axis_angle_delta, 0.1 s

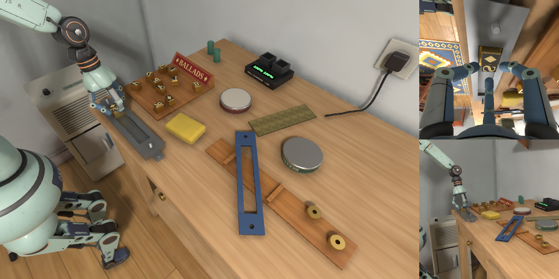R 346 -49 1031, 11 -24 -96, 96 -23 17, 33, tips 0 -28 146, 25 16 147, -14 8 142. Base. Camera 270 -696 1577, 36 52 -78, 82 -57 0

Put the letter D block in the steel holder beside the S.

position: 1.0 0.6 2.1; rotation: -0.19 -0.25 0.95 1.6; gripper: 3.7; thumb: 0.0 0.0 0.0; index: 0.0 -0.1 0.0; middle: -0.7 0.4 0.3
